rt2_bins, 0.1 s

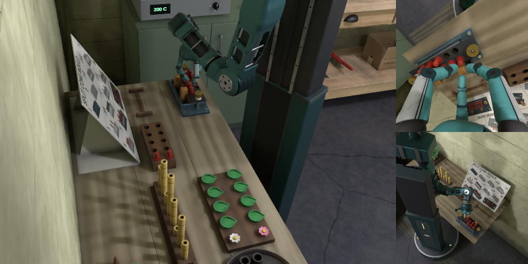R 2 -323 946, -1 -1 -100, 100 5 -1, 19, tips 0 -18 152, 15 9 153, -16 9 153. Base. Camera 910 544 1741, -57 -51 -64, -70 71 6

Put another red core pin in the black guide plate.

0 142 137 128 129 129 143 222 128 128 128 128 128 128 128 128 128 128 128 128
